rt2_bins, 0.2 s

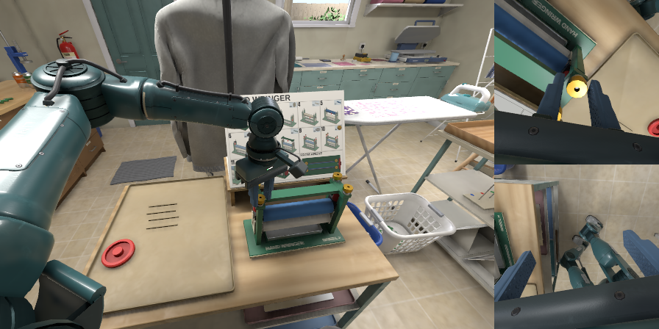R 337 -300 347, 0 0 -100, -69 -72 0, 110. L 440 124 209, 0 -1 -100, -83 56 0, 30. Base. Head 21 36. Camera 111 32 563, 75 29 -59, 36 -93 0

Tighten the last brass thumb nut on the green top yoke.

0 128 128 128 128 128 128 0 129 128 128 128 128 207 254 128 128 128 128 128
